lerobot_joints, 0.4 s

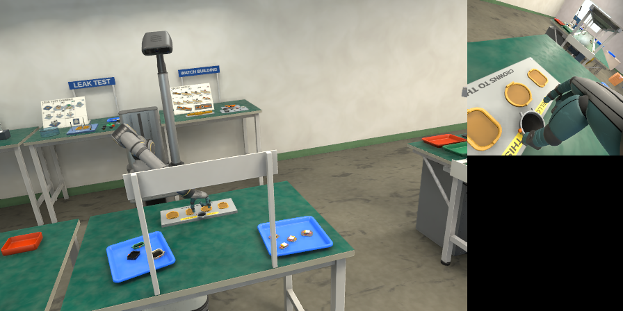R joints 20 53 48 93 5 49 -80, 427 224 50, -20 0 -98, -10 99 2, 38, tips 13 5 105, 13 74 106, 5 37 62. Torso joints 576. Base. Camera 1790 105 777, -92 19 -34, 23 97 -9
{"j1.pos": 19.8, "j2.pos": 52.9, "j3.pos": 47.8, "j4.pos": 93.2, "j5.pos": 4.5, "j6.pos": 49.3, "j7.pos": -80.3, "grip.pos": 48, "thumb_x.pos": 12.8, "thumb_y.pos": 4.5, "thumb_z.pos": 104.6, "index_x.pos": 12.9, "index_y.pos": 74.0, "index_z.pos": 105.6, "middle_x.pos": 5.2, "middle_y.pos": 36.8, "middle_z.pos": 62.4, "t1.pos": 576.2, "forward.pos": 0.0, "left.pos": 0.0, "turn_left.pos": 0.0}

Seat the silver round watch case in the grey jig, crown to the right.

{"j1.pos": 20.0, "j2.pos": 54.0, "j3.pos": 46.9, "j4.pos": 93.4, "j5.pos": 4.7, "j6.pos": 47.0, "j7.pos": -79.9, "grip.pos": 47, "thumb_x.pos": 12.9, "thumb_y.pos": 5.5, "thumb_z.pos": 104.5, "index_x.pos": 13.0, "index_y.pos": 74.3, "index_z.pos": 105.5, "middle_x.pos": 5.2, "middle_y.pos": 36.8, "middle_z.pos": 62.5, "t1.pos": 576.2, "forward.pos": 0.0, "left.pos": -0.1, "turn_left.pos": 0.0}
